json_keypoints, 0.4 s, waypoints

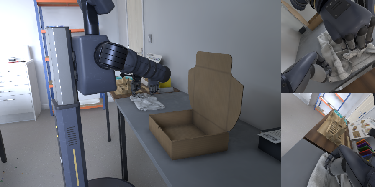R 397 278 26, 0 0 -100, 28 96 0, 0, tips 16 42 122, 17 53 123, 6 43 70, -10 40 62, -21 39 57. L 531 253 13, 0 0 -100, 28 96 0, 0, tips 16 -42 121, 17 -52 122, 6 -43 70, -10 -40 62, -21 -39 56. Base. Camera -265 -1088 433, 45 86 -25, 88 -47 -4
{"right": {"points": [397.7, 277.8, 146.0, 394.6, 268.4, 26.0, 400.2, 287.6, 26.0], "thumb": [16.0, 42.1, 121.5], "index": [17.1, 53.3, 122.6], "middle": [6.5, 43.5, 70.3], "ring": [-9.7, 40.1, 62.4], "little": [-20.9, 39.0, 56.6]}, "left": {"points": [531.7, 252.8, 132.8, 534.3, 262.6, 12.8, 528.6, 243.4, 12.8], "thumb": [16.0, -41.7, 121.4], "index": [17.2, -51.6, 122.3], "middle": [6.4, -43.4, 70.2], "ring": [-9.8, -40.0, 62.2], "little": [-21.0, -39.2, 56.0]}, "base": [0.0, 0.0, 0.000]}

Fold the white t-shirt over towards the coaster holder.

{"right": {"points": [397.9, 278.6, 145.9, 394.1, 265.8, 25.9, 401.4, 290.8, 25.8], "thumb": [15.0, 31.6, 124.2], "index": [15.3, 62.0, 125.1], "middle": [6.5, 43.5, 74.6], "ring": [-9.7, 40.0, 66.4], "little": [-21.1, 39.1, 58.9]}, "left": {"points": [531.4, 252.8, 132.5, 534.3, 262.9, 12.5, 528.7, 243.7, 12.4], "thumb": [15.4, -41.2, 122.1], "index": [16.8, -52.9, 123.1], "middle": [6.5, -43.5, 65.3], "ring": [-9.8, -40.6, 58.6], "little": [-20.9, -39.7, 53.2]}}
